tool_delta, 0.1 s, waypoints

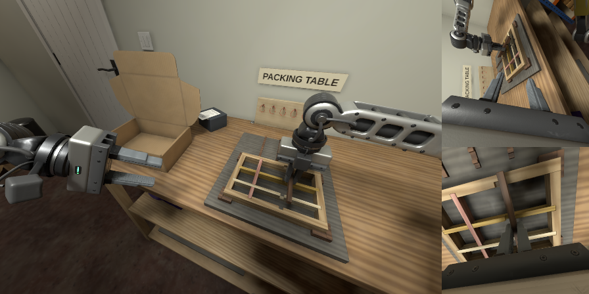R 205 336 283, 1 100 0, 92 -1 -40, 9. L -141 225 205, 85 49 19, -47 87 -14, 45. Base. Camera 412, 0 61 79, 100 0 0

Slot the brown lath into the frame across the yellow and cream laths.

R492487508500500501491 L500500501499500499500 B500500500
